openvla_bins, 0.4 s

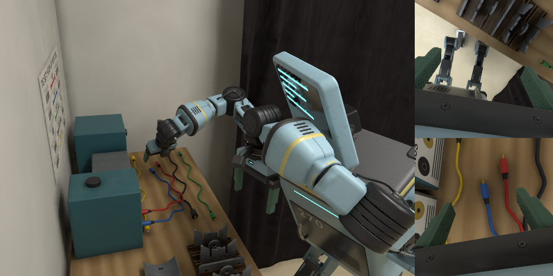R -217 78 1420, -35 50 79, 83 -21 51, 85. L 119 150 863, -4 91 41, -59 -35 73, 110. Base. Camera 1615, 4 -91 -41

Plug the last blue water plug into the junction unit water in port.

122 137 140 128 128 128 88 128 128 128 128 128 128 255 128 128 128
